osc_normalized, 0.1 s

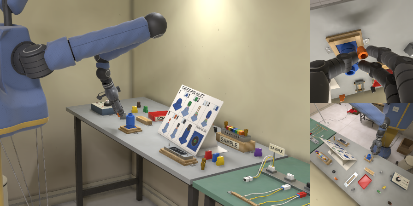R 646 -99 107, 43 2 -90, 37 91 20, 4, tips 0 -16 175, 15 18 178, -15 5 175. Camera -1011 -2245 859, 65 72 -25, 75 -66 1

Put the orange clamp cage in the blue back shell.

[0.067, -0.064, 0.044, -0.006, 0.064, 0.068, 0.99, 0.000, 0.000, 0.000, 0.000, 0.000, 0.000, 0.000, 0.000, 0.000]
